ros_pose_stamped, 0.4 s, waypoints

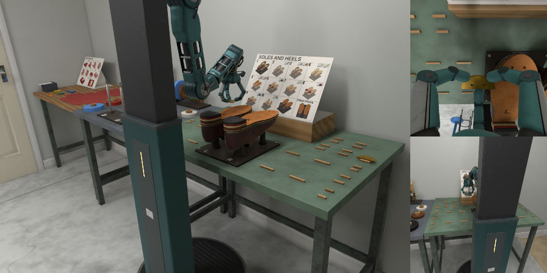R 392 76 165, -1 0 -100, -51 -86 1, 35, tips 0 -26 136, 22 13 136, -22 13 137. Base. Camera -704 -931 553, 63 69 -35, 72 -69 -6
pose: {position: {x: 0.3923, y: 0.0764, z: 0.1646}, orientation: {x: 0.964, y: -0.266, z: -0.006, w: 0.003}}
gripper: {position: 0.0347}
thumb: {thumb_x: 0.0000, thumb_y: -0.0260, thumb_z: 0.1360}
index: {index_x: 0.0218, index_y: 0.0126, index_z: 0.1361}
middle: {middle_x: -0.0223, middle_y: 0.0129, middle_z: 0.1372}
base: {forward: 0.0000, left: 0.0000, turn_left: 0.000}

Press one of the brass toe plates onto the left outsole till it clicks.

pose: {position: {x: 0.3699, y: 0.0433, z: 0.1646}, orientation: {x: 0.964, y: -0.266, z: -0.012, w: 0.011}}
gripper: {position: 0.0199}
thumb: {thumb_x: 0.0000, thumb_y: -0.0238, thumb_z: 0.1344}
index: {index_x: 0.0163, index_y: 0.0089, index_z: 0.1327}
middle: {middle_x: -0.0163, middle_y: 0.0079, middle_z: 0.1332}
base: {forward: -0.0001, left: 0.0000, turn_left: 0.000}
